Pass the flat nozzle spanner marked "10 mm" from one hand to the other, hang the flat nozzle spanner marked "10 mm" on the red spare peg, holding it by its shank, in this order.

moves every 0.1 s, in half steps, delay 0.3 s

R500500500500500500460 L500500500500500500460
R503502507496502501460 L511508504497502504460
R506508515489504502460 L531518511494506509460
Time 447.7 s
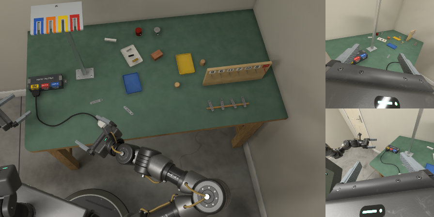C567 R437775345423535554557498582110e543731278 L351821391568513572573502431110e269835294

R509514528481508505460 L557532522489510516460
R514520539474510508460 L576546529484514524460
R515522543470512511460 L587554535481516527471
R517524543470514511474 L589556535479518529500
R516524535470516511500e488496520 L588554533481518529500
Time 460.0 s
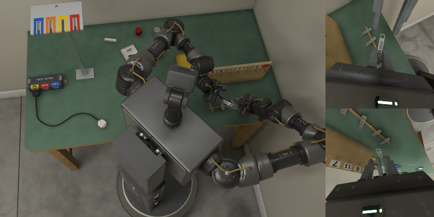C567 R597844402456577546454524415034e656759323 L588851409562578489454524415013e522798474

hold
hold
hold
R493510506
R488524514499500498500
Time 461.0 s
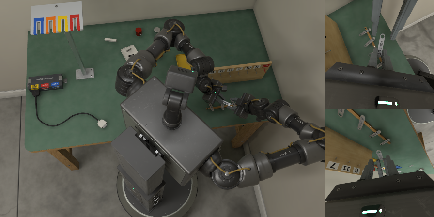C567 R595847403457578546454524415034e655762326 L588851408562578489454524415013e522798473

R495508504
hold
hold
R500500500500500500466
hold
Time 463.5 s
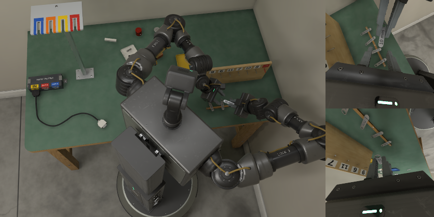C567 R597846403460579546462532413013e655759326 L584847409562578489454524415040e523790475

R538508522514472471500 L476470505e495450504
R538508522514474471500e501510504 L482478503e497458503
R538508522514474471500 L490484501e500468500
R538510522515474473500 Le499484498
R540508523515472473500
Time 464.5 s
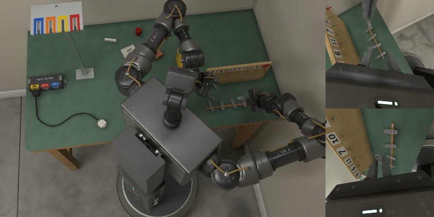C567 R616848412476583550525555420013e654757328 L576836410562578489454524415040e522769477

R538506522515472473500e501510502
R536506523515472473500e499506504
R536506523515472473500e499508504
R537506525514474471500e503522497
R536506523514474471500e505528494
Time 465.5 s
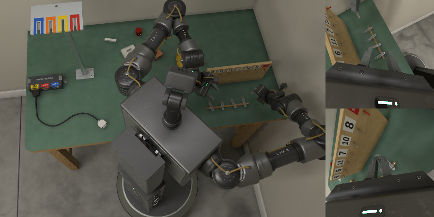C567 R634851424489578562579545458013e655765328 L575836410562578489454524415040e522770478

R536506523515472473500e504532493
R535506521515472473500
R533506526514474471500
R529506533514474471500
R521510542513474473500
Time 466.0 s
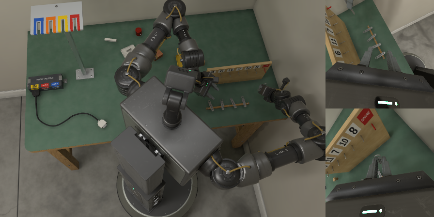C567 R642852430490573568594528483013e655770328 L575836411562578489454524415040e522770478

R512510553512476478500
R502510556511482482500
R498510549509488487500
R498506534505492490500
R497502518
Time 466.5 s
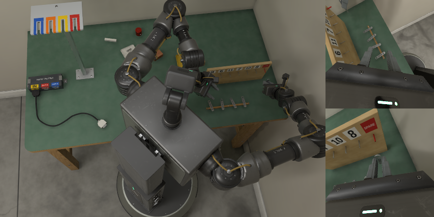C567 R649854438490567574600507507013e653774334 L575836410562578489454524415040e522770478

hold
hold
hold
R500500500
R499500504
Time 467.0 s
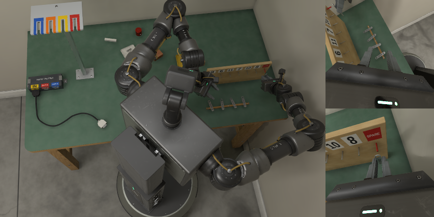C567 R648856446490564576599500514013e651777340 L575836410562578489454524415040e522770478

R498500509
R499500511
R499500511
R500500508
R500500508
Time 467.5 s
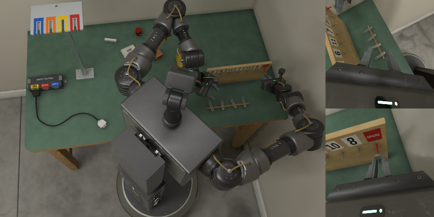C567 R648856447490564576599500514013e651777340 L575836410562578489454524415040e522770478

R499500511
R498500513
R498500513
R499500511
R499500511
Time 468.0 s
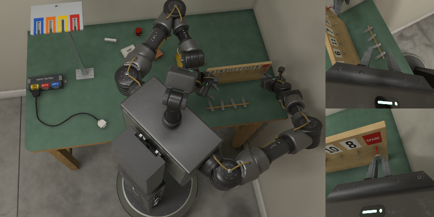C567 R648856449490564576599500513013e650778342 L575836410562578489454524415040e522770478

R497502509
R497502509
hold
hold
R500502500
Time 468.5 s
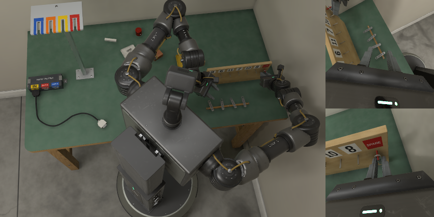C567 R648857452490564576599500513013e648779345 L575836410562578489454524415040e522770478

hold
R500500500
R500498500500500500527
hold
hold
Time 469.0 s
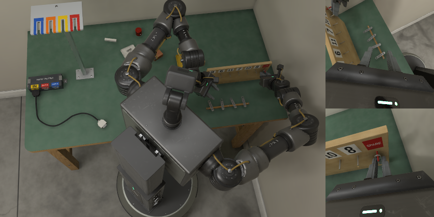C567 R647857453490564576599500513013e648779346 L575836410562578489454524415040e522770478

hold
R499500498
R500500487
R501498475
R501492456
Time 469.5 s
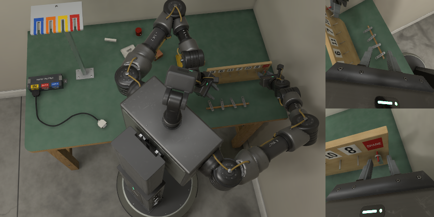C567 R647857453490564576599500513040e648779346 L575836410562578489454524415040e522770478

R499484442
R492472431
R484462432e528474425
R478460440e523474431
R480464447e516474443
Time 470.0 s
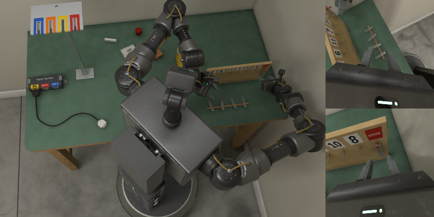C567 R648855443490564576599500513040e651777339 L575836410562578489454524415040e522770478

R484470461
R490480472
R494490485
hold
hold
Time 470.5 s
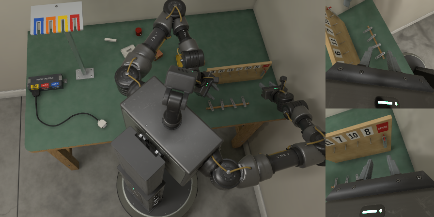C567 R643847430490564576599500513040e656770324 L575836410562578489454524415040e522770478

hold
hold
hold
hold
hold
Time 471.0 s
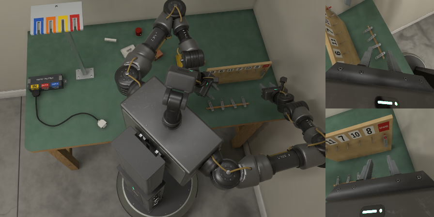C567 R643846429490564576599500513040e657769322 L575836410562578489454524415040e522770478

hold
hold
hold
hold
hold
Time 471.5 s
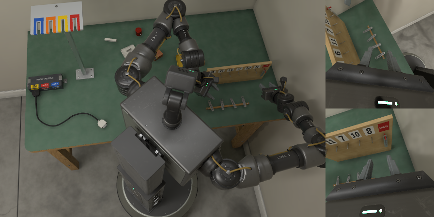C567 R643846429490564576599500513040e657769322 L575836410562578489454524415040e522770478

done
